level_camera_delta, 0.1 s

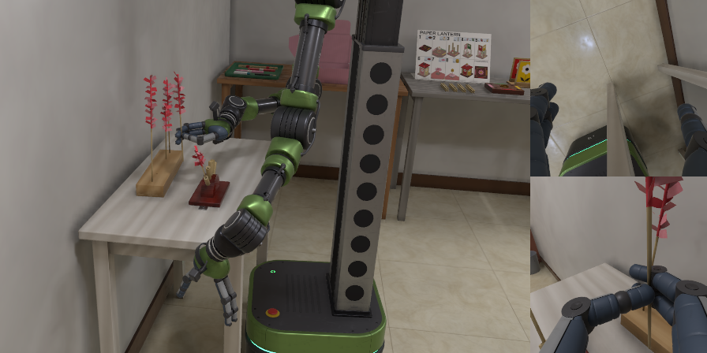R -209 495 1521, -77 15 -62, -64 -13 76, 0, tips 0 23 122, 12 20 146, -12 21 146. L -106 768 1120, -12 99 -2, -85 -9 52, 126, tips 0 75 145, 12 -74 147, -12 -74 147. Camera 1381, 2 36 93, 100 -4 0

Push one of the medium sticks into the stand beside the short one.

R542484450511485494500t500503498i500489497m500490497 L500500500
